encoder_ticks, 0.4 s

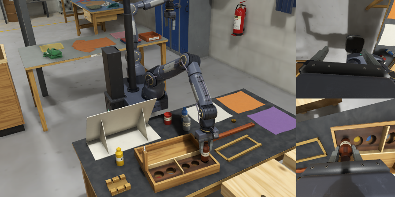R joints 71 40 -32 66 23 60 -8, 79 -749 117, -1 0 -100, -100 5 1, 39. L joints -8 8 3 73 -21 103 7, 408 271 483, 0 0 -100, 0 -100 0, 110. Torso joints 590. Base. Camera -620 -1711 1060, 33 81 -48, 92 -40 -4
2851,2499,1685,2794,2315,2732,1954,39,1959,2135,2084,2879,1814,3215,2128,110,590,0,0,2048

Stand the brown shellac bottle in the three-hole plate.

2853,2506,1688,2794,2318,2725,1953,36,1959,2135,2084,2879,1814,3215,2128,110,591,0,0,2048
